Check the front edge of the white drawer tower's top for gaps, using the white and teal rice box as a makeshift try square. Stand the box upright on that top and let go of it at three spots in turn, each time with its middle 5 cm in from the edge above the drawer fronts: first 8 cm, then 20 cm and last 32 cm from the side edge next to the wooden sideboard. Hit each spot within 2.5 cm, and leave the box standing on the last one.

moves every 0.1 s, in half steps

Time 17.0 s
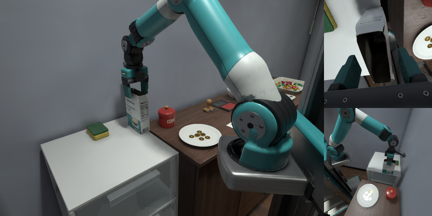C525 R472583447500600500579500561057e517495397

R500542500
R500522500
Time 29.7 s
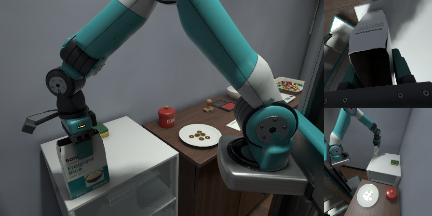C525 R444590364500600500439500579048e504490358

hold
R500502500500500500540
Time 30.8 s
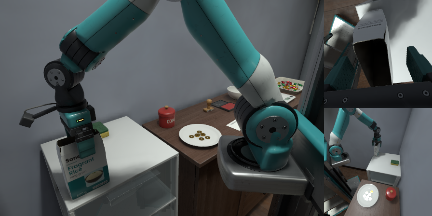C525 R444584364500600500439500579094e506488357

R507432505
R520424515
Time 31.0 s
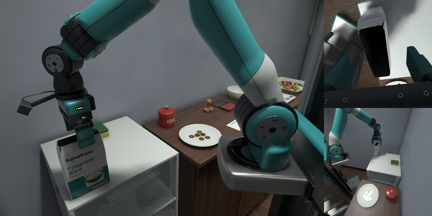C525 R445576365500600500439500579094e510486357

R535432527
R547444538
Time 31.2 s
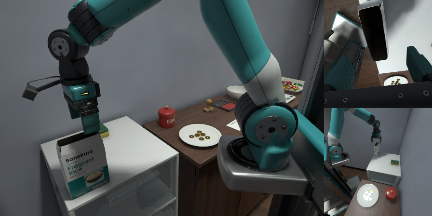C525 R449569368500600500439500579094e516482358

R551462539
R544474534
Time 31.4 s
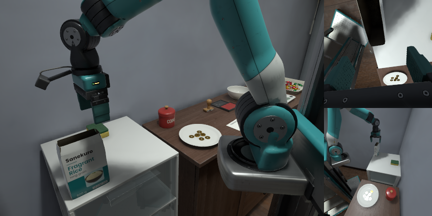C525 R455565372500600500439500579094e522480359

R531484524
R515492510
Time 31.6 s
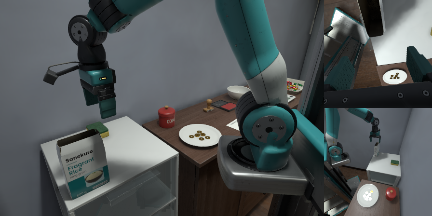C525 R458564375500600500439500579094e525478359

hold
hold
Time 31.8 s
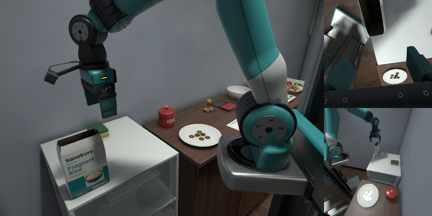C525 R458564374500600500439500579094e526478359

hold
hold
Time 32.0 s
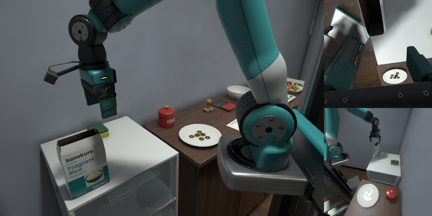C525 R458564374500600500439500579094e526478359

hold
hold
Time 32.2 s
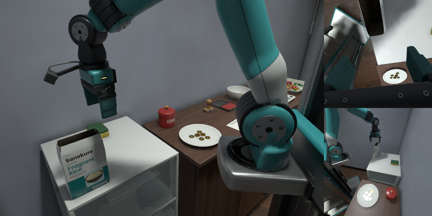C525 R458564374500600500439500579094e526478359

hold
hold
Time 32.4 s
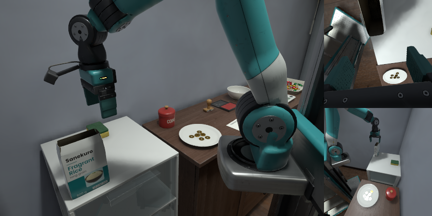C525 R458564374500600500439500579094e526478359

done
